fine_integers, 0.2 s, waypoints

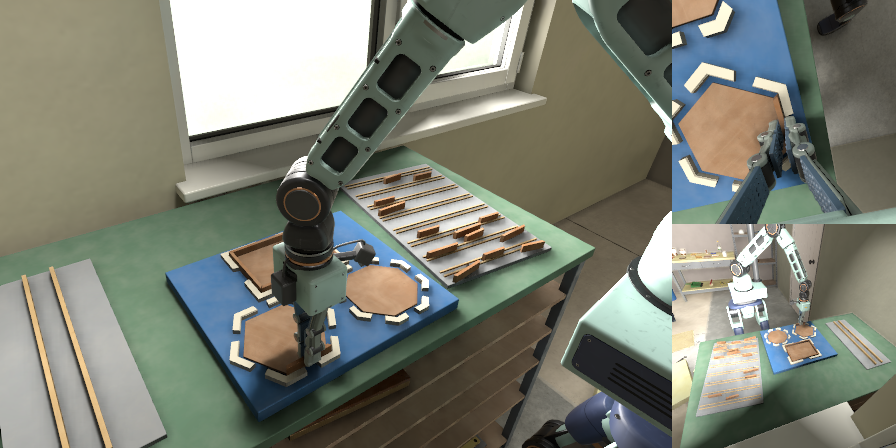R 386 329 60, 0 -1 -100, -100 9 0, 5. Base. Camera -1 645 620, 61 -57 -55, -66 -75 4
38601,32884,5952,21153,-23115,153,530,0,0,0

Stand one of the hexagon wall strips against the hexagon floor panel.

38601,32883,5652,21151,-23109,148,0,-2,14,0
